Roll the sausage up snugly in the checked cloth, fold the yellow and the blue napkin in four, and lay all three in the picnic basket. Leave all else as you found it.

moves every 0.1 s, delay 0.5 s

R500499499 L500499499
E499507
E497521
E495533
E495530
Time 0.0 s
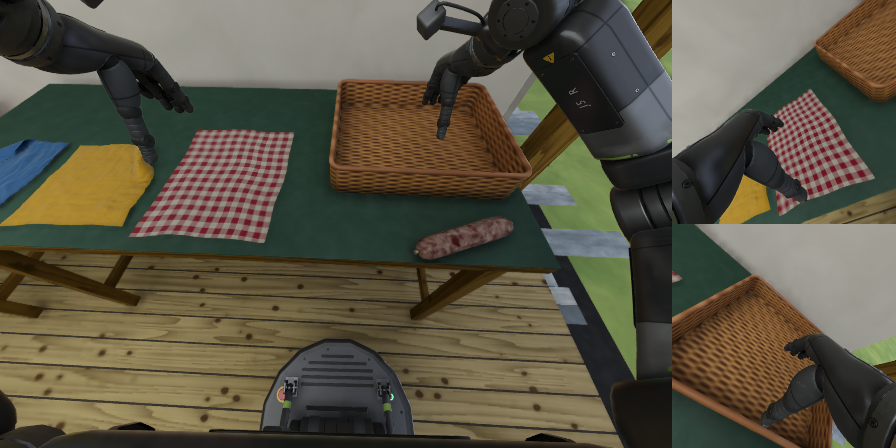C558 R549567353500600500502500600096t515488623i521606624m504606625r487607622l472604602e604556286 L437551320500600500498500400096t515512623i521394624m504394625r487393622l472396602e374538263 E501547

hold
hold
R501499499
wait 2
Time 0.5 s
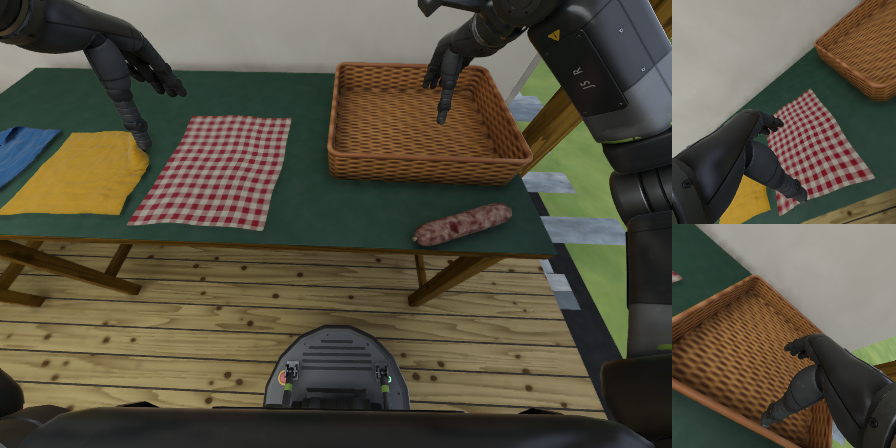C563 R547565355500600500501500600096t515488623i521606624m504606625r487607622l472604602e603554288 L436550321500600500499500400096t515512623i521394624m504394625r487393622l472396602e373536263 E500552

hold
hold
R500494498e501493498 L501494498
R500486498501500500500e503480495 L501486497501500500500e504499505
R501476497e503467492 L501477497e506497508
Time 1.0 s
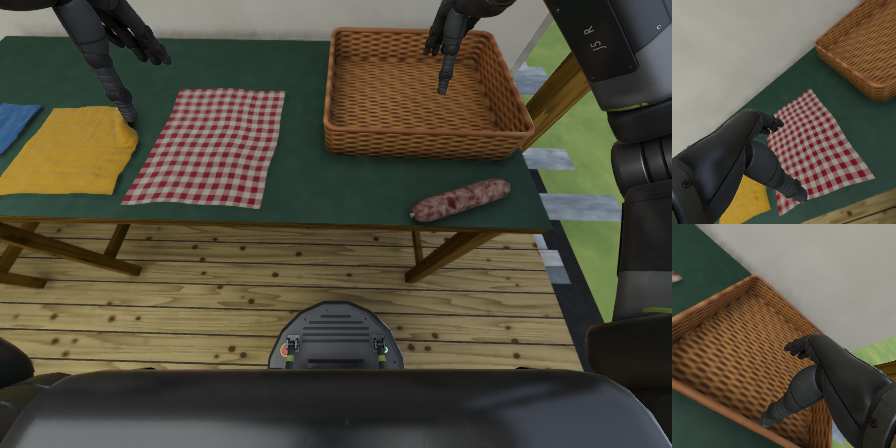C565 R546564356500600500500500600096t515488623i521606624m504606625r487607622l472604602e602553290 L435549321500600500500500400096t515512623i521394624m504394625r487393622l472396602e373535263 E500554

R501471497e501463491 L500473497e508494509
R501470498e499463491 L501471498e508488506
R500474500e498466492 L501475499e507485503
R500478500e499469492 L500478500e506485501
R500479500e499471493 L500478500e506486501
R501479500e499472493 L501478501e507487502
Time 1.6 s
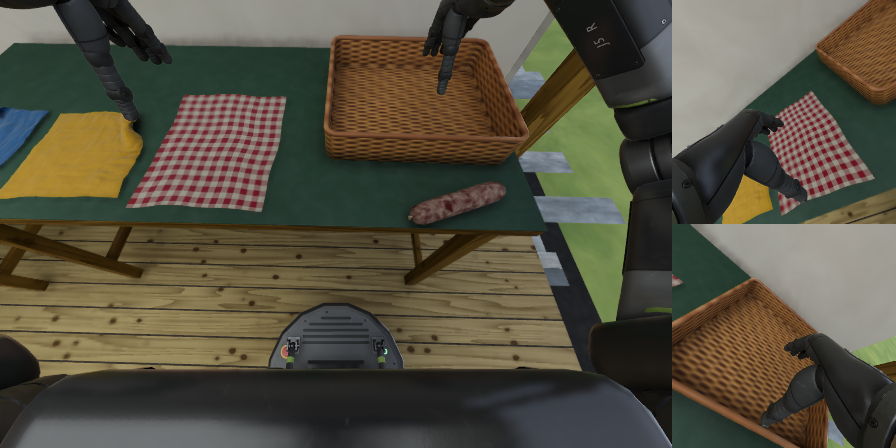C564 R546563358500600501500499600096t515488623i521606624m504606625r487607622l472604602e603547290 L435548323500600501500501400096t515512623i521394624m504394625r487393622l472396602e375539268 E500554

R501482500e499473494 L501481501e506488501
R501489500e499477494 L501488500e505493501
R500496500499500500500e500487497 L500495500e505501502
R500500500 L500500500499500500500
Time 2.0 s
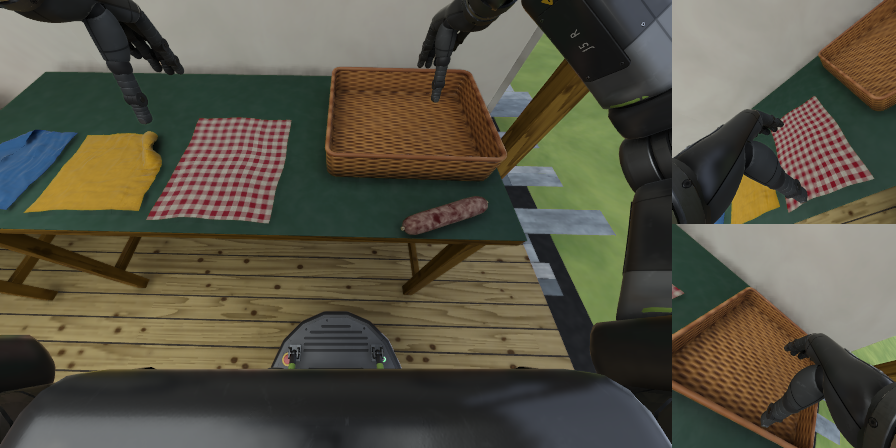C561 R546565364500600500500500600096t515488623i521606624m504606625r487607622l472604602e603546293 L435549330500600500500500400096t515512623i521394624m504394625r487393622l472396602e378544275 E500554

hold
hold
hold
hold
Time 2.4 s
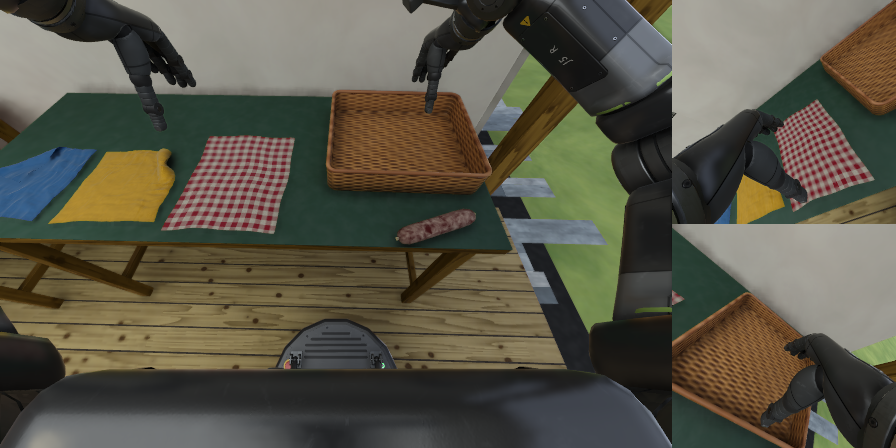C559 R546569370500600500500500600096t515488623i521606624m504606625r487607622l472604602e603547296 L435553335500600500500500400096t515512623i521394624m504394625r487393622l472396602e380552280 E500554

R500498498501500501500
R498499498500500503500
R496500497499501506500
R492500495498501509500e503500498
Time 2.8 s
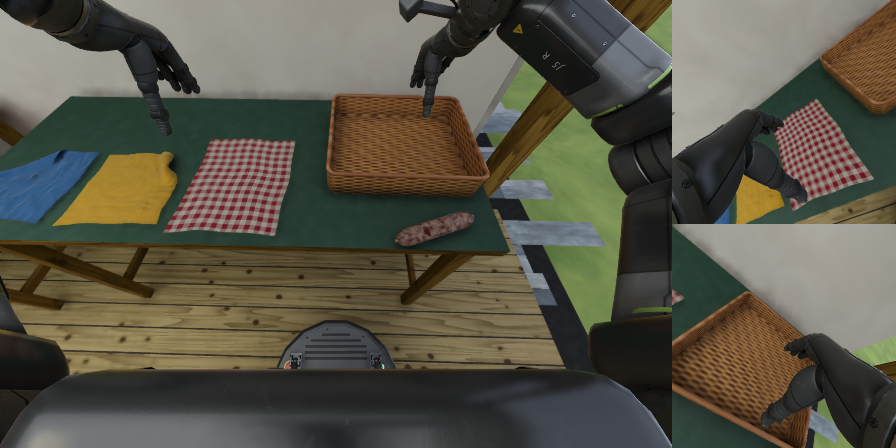C559 R546569370500600499500501600096t515488623i521606624m504606625r487607622l472604602e602547296 L435554335500600499500499400096t515512623i521394624m504394625r487393622l472396602e380552280 E500554

R488500493498502513500e504499497
R484500490496503517500e507500495
R481499488495504521500e508503494
R479497487493505525500e509504493
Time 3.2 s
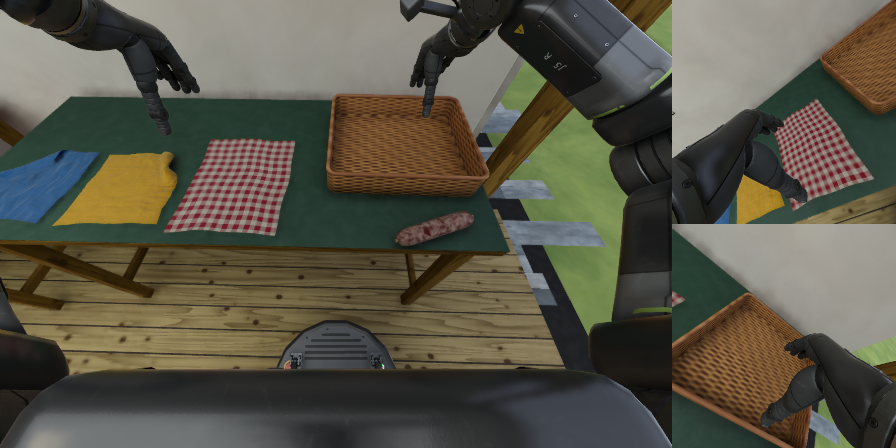C559 R545569369498600499500501600096t515488623i521606624m504606625r487607622l472604602e603548296 L435553335500600499500499400096t515512623i521394624m504394625r487393622l472396602e380552280 E500554

R476493485491506528500e510503492
R475490483488507532500e511503491
R476485481486509534500e513504489
R477478480483511537500e513504488
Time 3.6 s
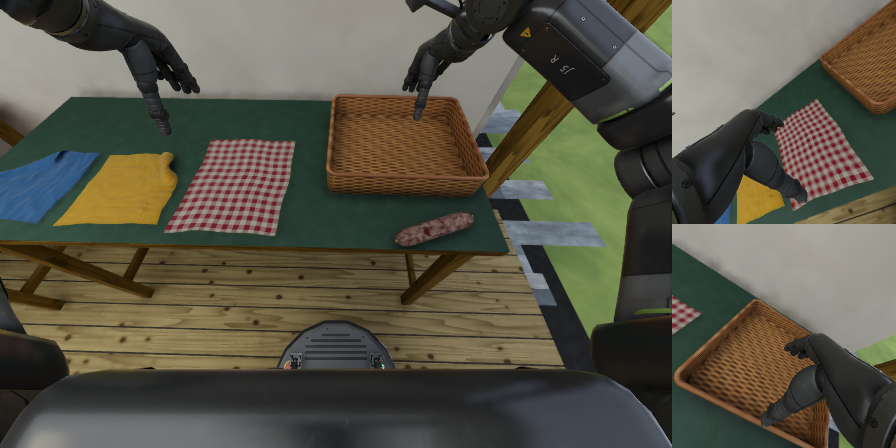C559 R538570366475597495503506600096t515488623i521606624m504606625r487607622l472604602e606548294 L435554335500600499500499400096t515512623i521394624m504394625r487393622l472396602e380552280 E500554

R479473480479512540500e514505487
R483467482475513542500e515505485
R489462484471514544500e515505484
R496457487467515546500e516504482
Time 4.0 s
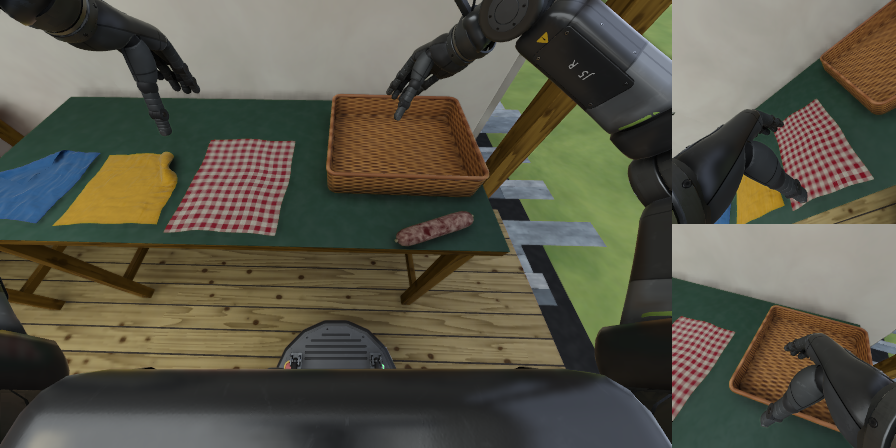C559 R528566360441580487507521598096t515488623i521606624m504606625r487607622l472604602e610549290 L435554335500600499500499400096t515512623i521394624m504394625r487393622l472396602e380552280 E500554

R504456492464516546500e516505481
R513456498461516547500e515505481
R522458504457515549500e515504480
R531464509454515550500e515504479
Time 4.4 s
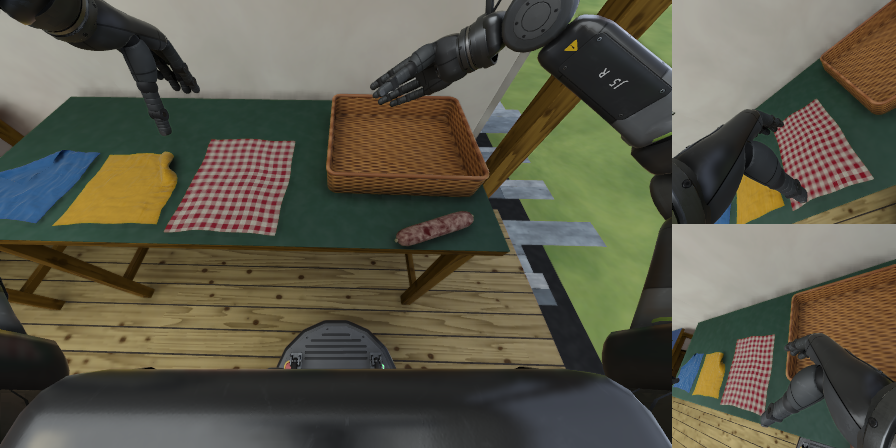C559 R518554353406531483502552585096t515488623i521606624m504606625r487607622l472604602e616551284 L435554335500600499500499400096t515512623i521394624m504394625r487393622l472396602e380552280 E500554

R538471513452515550500e515504477
R539479514452513550500e513503479
R536489512453512551500
R533501511452511551500
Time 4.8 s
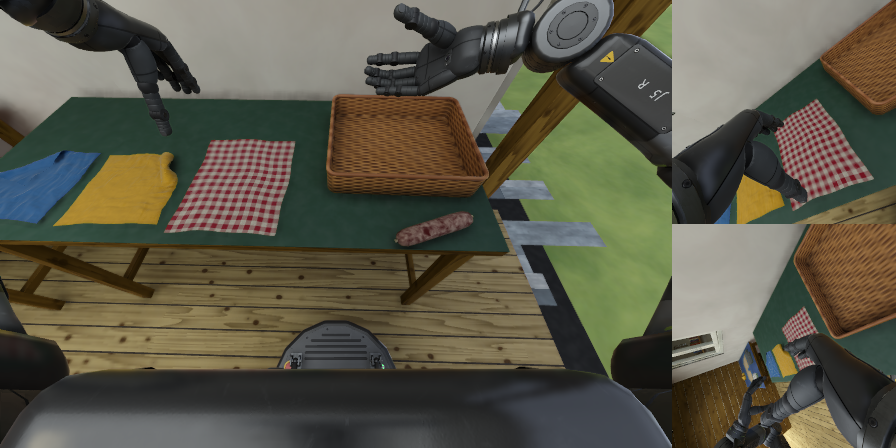C559 R521534352407465507473581552096t515488623i521606624m504606625r487607622l472604602e622552276 L435554335500600499500499400096t515512623i521394624m504394625r487393622l472396602e380552281 E500554

R532513509452511549500
R531526506451511548500
R527538501452512546500
R524546495452514544500
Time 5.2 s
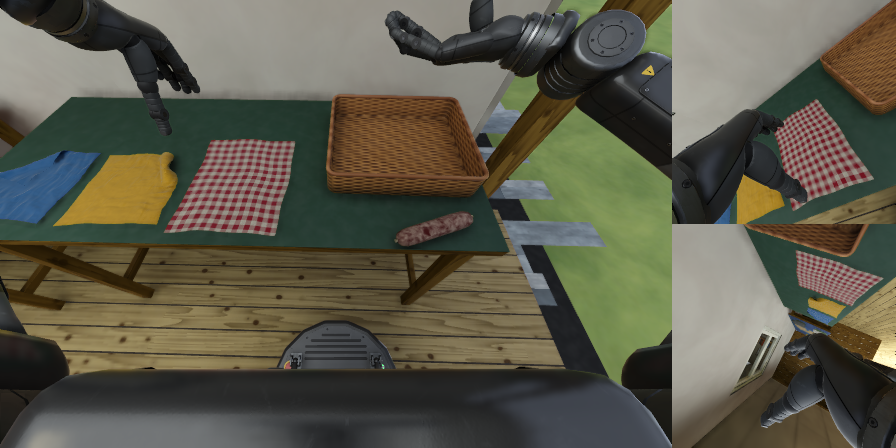C559 R537522360452435559425565510096t515488623i521606624m504606625r487607622l472604602e627553268 L435554335500600499500499400096t515512623i521394624m504394625r487393622l472396602e380552281 E500554

R520552487453515540500
R516556480454515536500
R512556473457516533500
R508555467459517529500
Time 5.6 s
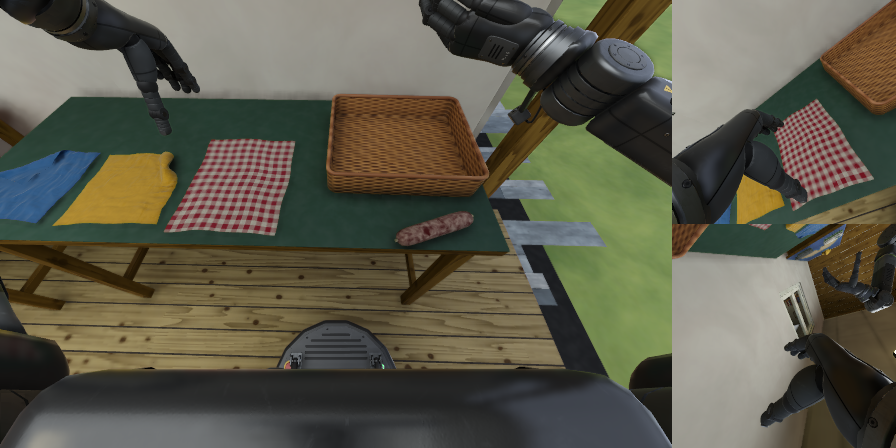C559 R552531364499473596400504500096t515488623i521606624m504606625r487607622l472604602e630554262 L435553335500600499500499400096t515512623i521394624m504394625r487393622l472396602e380552281 E500554

R506552463461517525500
R504547459463517521500
R503541458466516518500
R501536458469515514500
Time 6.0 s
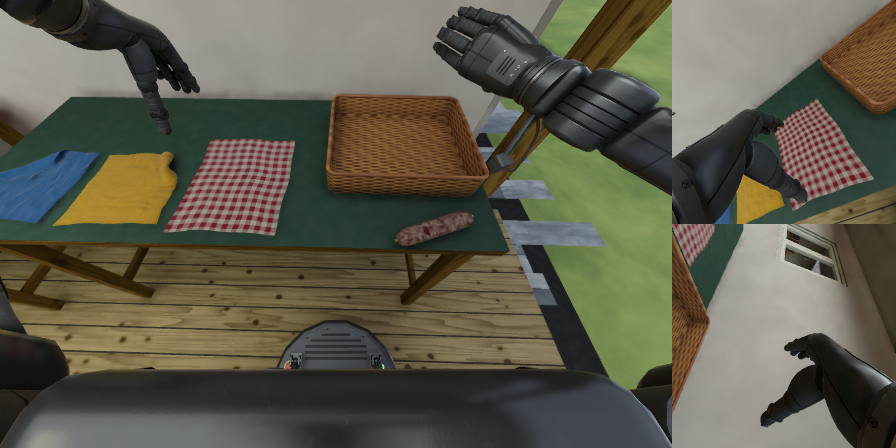C559 R560555359516542590414461533096t515488623i521606624m504606625r487607622l472604602e632554257 L435553335500600499500499400096t515512623i521394624m504394625r487393622l472396602e380552281 E500554

R501530460473514511500
R500524463476512508500
R500519467480510506500
R500514473484509504500
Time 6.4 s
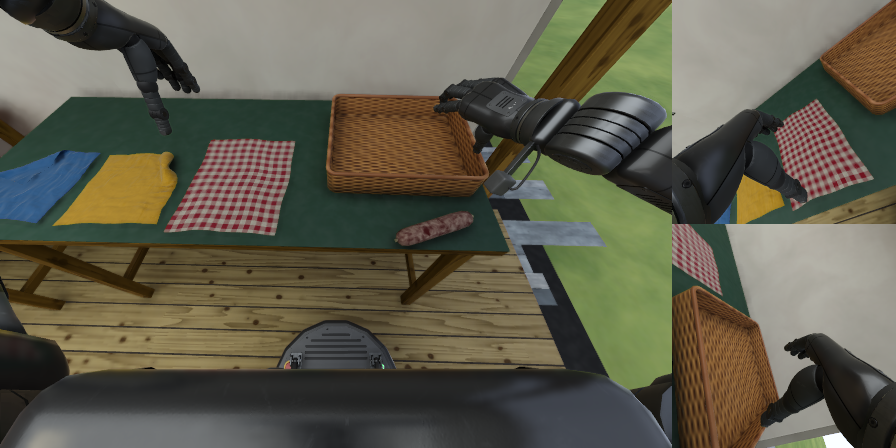C559 R562577342511585552440464572096t515488623i521606624m504606625r487607622l472604602e634554252 L435553335500600499500499400096t515512623i521394624m504394625r487393622l472396602e380552281 E500554

R500510478488507503500
R500506485491505502500
R500503491495502501500
hold
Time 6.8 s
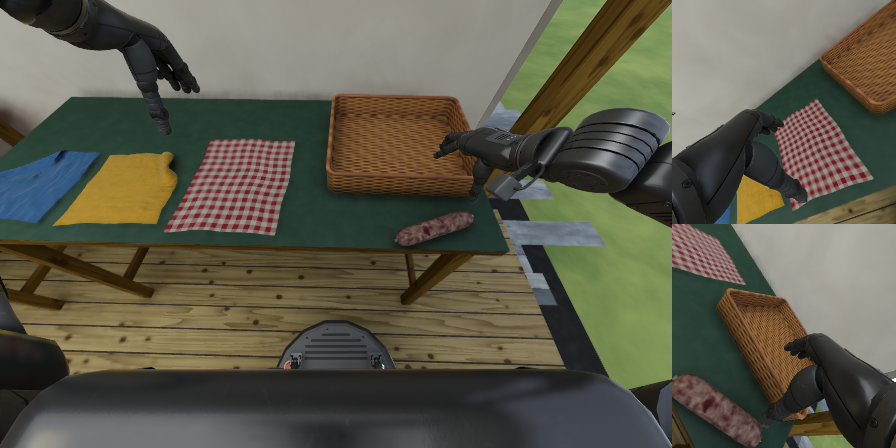C559 R562590326503599517460486590096t515488623i521606624m504606625r487607622l472604602e635554249 L435553335500600499500499400096t515512623i521394624m504394625r487393622l472396602e380552281 E500554

hold
hold
hold
hold
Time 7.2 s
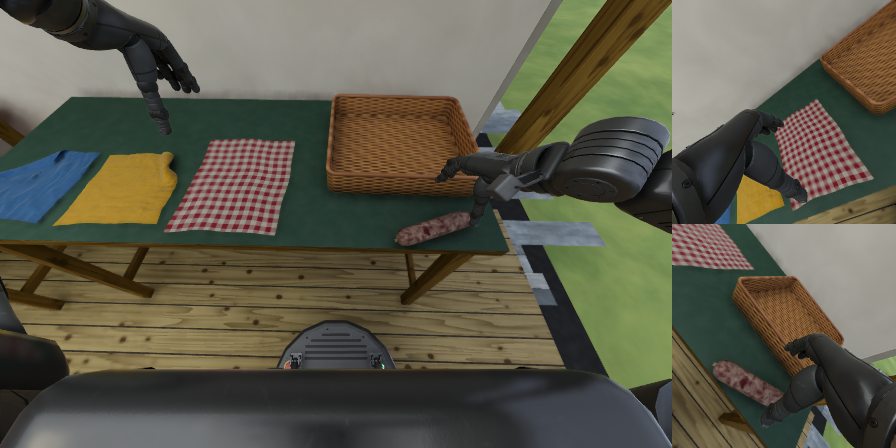C559 R562594317500600501468499595096t515488623i521606624m504606625r487607622l472604602e635554248 L435553335500600500500500400096t515512623i521394624m504394625r487393622l472396602e380552281 E500554

hold
R500498500
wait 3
L499511497t500497501i500503501m500504500r500504500l500503502e492499490
L498524494t500491501i500509501m500509500r500510500l500507504e485504481
R499499499 L496538490t500488501i500511501m500512500r500512500l500509504e483510475
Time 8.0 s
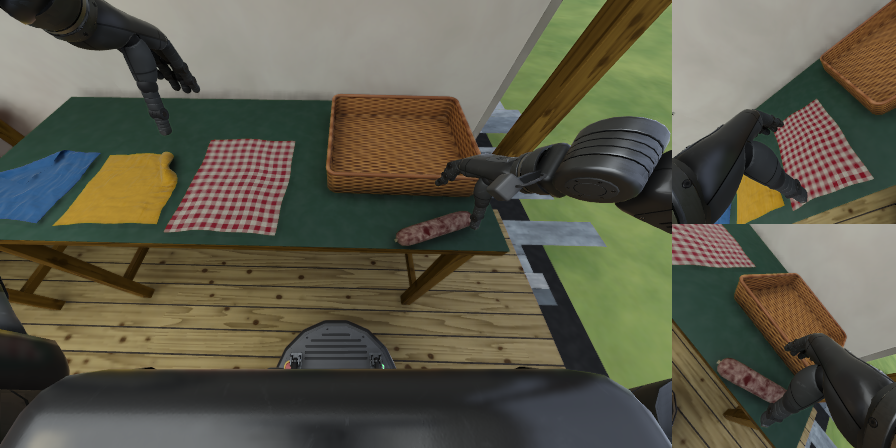C559 R562594317500600500468500595096t515488623i521606624m504606625r487607622l472604602e635554248 L435553335500600500500500400096t515512623i521394624m504394625r487393622l472396602e380552281 E500554

L495546489501500500500t500488500i500512500m500512500r500512500l501509504
L494551488t500489500i500511500m500512500r500512500l501508503
L495552488t500488500i500511500m500512500r500512500l500509502
L495551488t500486500i500511500m500512500r500512500l500512501
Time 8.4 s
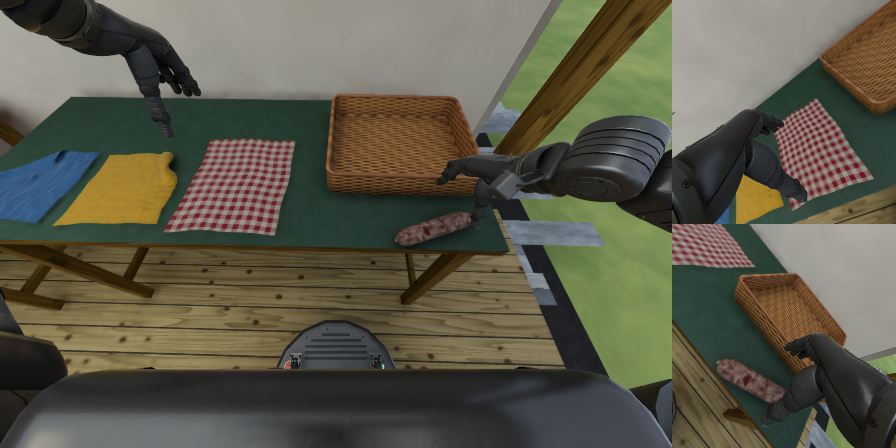C559 R562594317500600500468500595096t515488623i521606624m504606625r487607622l472604602e635554248 L435558334500600500500500400096t515509624i521398625m504398625r488398622l472399604e377552277 E500554

L496549489t500494500i500506500m500507500r500506500l500506501
L496540491t500490499i500505499m500502499r500505500l500505500
L497528494t500501500i500502500m500502500r500502500
L498515496t500497500i500504500m500504500r500503500l500504500
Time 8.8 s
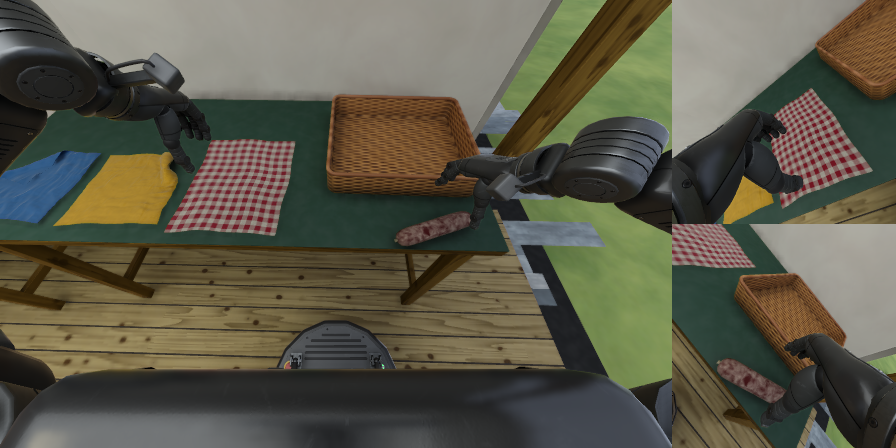C559 R562594317500600500468500595096t515488623i521606624m504606625r487607622l472604602e635554248 L433578330500600501500501400065t515493624i521414626m504414625r488414622l473410609e371559266 E500554

Lt501488499i500508500m500505500r500502500
Lt500499500i500502500m500501500
Lt500492499i500505500m500503500
Lt499505500i500497500m500500501
